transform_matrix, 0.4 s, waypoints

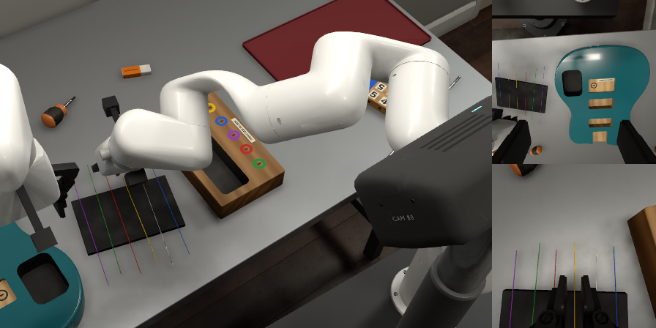R 510 77 69, 46 -7 -88, -16 -99 0, 16. L 338 298 288, 0 0 -100, 0 100 0, 89. Camera -248 387 1164, 47 -37 -80, -54 -84 7
right matrix: 0.872 -0.159 0.463 0.510 -0.141 -0.987 -0.072 0.077 0.469 -0.002 -0.883 0.069; gripper: 0.016
left matrix: -1.000 0.000 0.000 0.338 0.000 1.000 0.000 0.298 0.000 0.000 -1.000 0.288; gripper: 0.089

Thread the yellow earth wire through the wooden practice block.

right matrix: 0.873 -0.158 0.462 0.509 -0.139 -0.987 -0.074 0.078 0.468 0.001 -0.884 0.031
left matrix: -1.000 0.000 0.000 0.338 0.000 1.000 0.000 0.299 0.000 0.000 -1.000 0.288
